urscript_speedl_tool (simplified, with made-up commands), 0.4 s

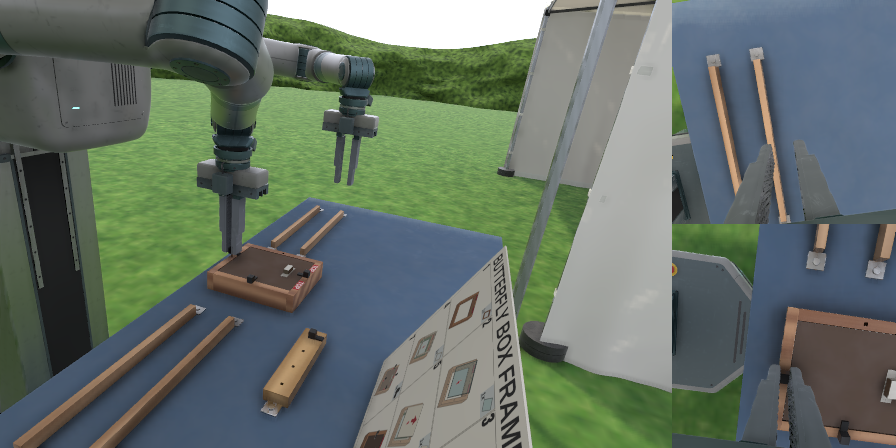R -173 373 762, 0 100 0, 95 0 -33, 10. L 50 285 1033, 0 100 0, 95 0 -32, 23. Base. Camera 434, 4 37 93, 99 -10 0

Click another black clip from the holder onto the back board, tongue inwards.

right: speedl(in_tool([0.001, -0.001, 0.046, 0.00, 0.00, 0.00]), a=5)
right: rq_move(255)
left: speedl(in_tool([0.000, 0.000, 0.000, 0.00, 0.00, 0.00]), a=5)
left: rq_move(209)
set_base([0.000, 0.000, 0.000])
